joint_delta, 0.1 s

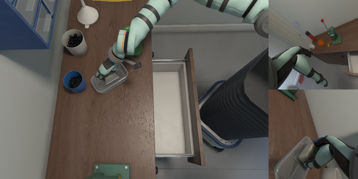R joints 28 88 -25 87 80 -59 40, 520 -576 895, -4 -18 -98, 98 -21 0, 45, tips 12 9 105, 16 67 105, 2 67 105. L joints 139 43 -85 94 -116 103 -131, 467 -26 1212, 0 0 -100, -100 0 0, 81, tips 13 10 103, 18 -89 104, 3 -90 105. Torso joints 213. Camera 637 -266 1590, -20 -25 -95, -71 70 -4

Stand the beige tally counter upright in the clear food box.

R490471490486461524501485t504545484i501469490m501481494
